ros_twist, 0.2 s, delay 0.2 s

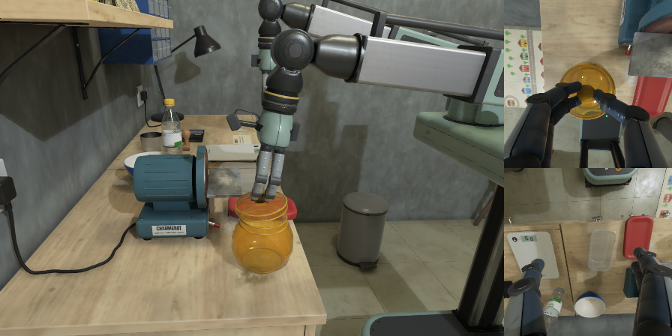R 632 -222 235, 0 0 -100, 0 100 0, 126, tips 0 -75 146, 12 74 147, -12 74 147. L 686 169 154, 18 3 -98, 0 -100 -3, 14, tips 0 15 145, 12 -17 146, -12 -15 146. Camera 748 724 418, -7 -93 -37, -100 7 2

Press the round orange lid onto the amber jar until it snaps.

right_twist: {linear: {x: 0.000, y: 0.000, z: 0.000}, angular: {x: 0.00, y: 0.00, z: 0.00}}
right_gripper: {position: 0.126}
right_thumb: {thumb_x: 0.000, thumb_y: 0.000, thumb_z: 0.000}
right_index: {index_x: 0.000, index_y: 0.000, index_z: 0.000}
right_middle: {middle_x: 0.000, middle_y: 0.000, middle_z: 0.000}
left_twist: {linear: {x: -0.012, y: 0.002, z: -0.011}, angular: {x: 0.00, y: 0.00, z: 0.00}}
left_gripper: {position: 0.000}
left_thumb: {thumb_x: 0.000, thumb_y: 0.000, thumb_z: 0.000}
left_index: {index_x: 0.000, index_y: 0.000, index_z: 0.000}
left_middle: {middle_x: 0.000, middle_y: 0.000, middle_z: 0.000}
